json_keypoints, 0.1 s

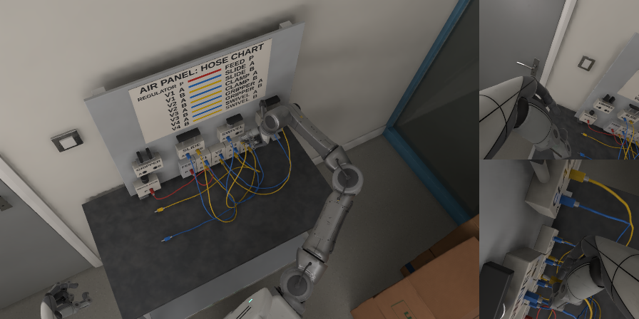R 640 -485 215, 50 68 -53, -16 -53 -83, 0, tips 18 39 122, 19 61 123, 7 48 68, -11 46 60. L 463 277 449, 15 -80 -59, -97 -24 8, 13, tips 16 -30 122, 18 -72 123, 7 -47 80, -11 -43 71. Base. Camera 9 137 1598, 36 -35 -87, -67 -75 2
{"right": {"points": [580.0, -566.8, 279.4, 641.4, -479.6, 223.5, 638.2, -490.3, 206.9], "thumb": [17.8, 39.3, 122.4], "index": [18.9, 61.4, 123.4], "middle": [7.4, 48.3, 67.9], "ring": [-10.7, 46.2, 59.8]}, "left": {"points": [445.1, 372.5, 519.4, 446.6, 273.1, 450.1, 478.7, 281.0, 447.4], "thumb": [16.2, -29.9, 122.5], "index": [18.1, -71.6, 123.4], "middle": [7.0, -46.8, 79.8], "ring": [-10.9, -43.4, 71.0]}, "base": [0.0, 0.0, 0.000]}

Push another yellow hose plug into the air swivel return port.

{"right": {"points": [581.2, -567.6, 279.4, 642.5, -480.4, 223.5, 639.4, -491.1, 206.9], "thumb": [18.8, 47.7, 118.8], "index": [19.9, 55.2, 120.6], "middle": [7.3, 48.3, 68.1], "ring": [-10.7, 46.3, 60.3]}, "left": {"points": [445.2, 372.6, 519.3, 446.7, 273.2, 450.1, 478.7, 281.0, 447.4], "thumb": [16.5, -29.8, 122.5], "middle": [7.0, -46.9, 79.3], "ring": [-11.0, -44.2, 70.5]}, "base": [0.2, -0.1, 0.000]}
